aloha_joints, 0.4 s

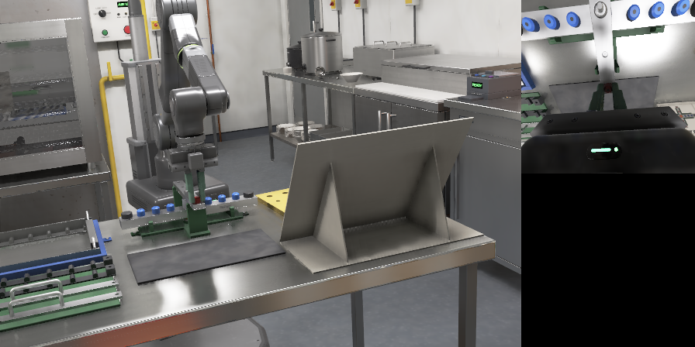R joints 10 39 79 0 61 1, 568 -154 108, 1 0 -100, 19 98 0, 14. Torso joints 470. Base. Camera 1858 -686 524, -85 47 -26, 50 86 -8
[0.173, 0.677, 1.387, 0.002, 1.070, 0.016, 0.13, 0.470, 0.000, 0.000, 0.000]

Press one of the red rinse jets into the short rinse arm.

[0.174, 0.682, 1.390, 0.003, 1.062, 0.014, 0.27, 0.470, 0.000, 0.000, 0.000]
